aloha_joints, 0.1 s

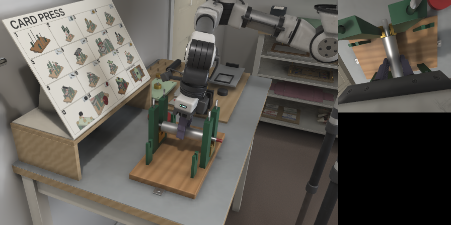R joints 0 102 -95 105 -87 84 105, 575 389 88, 13 0 -99, -2 -100 0, 32. Torso joints 618. Base. Camera 357 1095 550, 30 -82 -48, -93 -37 4
[0.005, 1.786, -1.658, 1.826, -1.511, 1.466, 1.835, 0.29, 0.618, 0.000, 0.000, 0.000]

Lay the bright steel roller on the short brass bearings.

[0.007, 1.790, -1.653, 1.830, -1.508, 1.470, 1.836, 0.16, 0.618, 0.000, 0.000, 0.000]
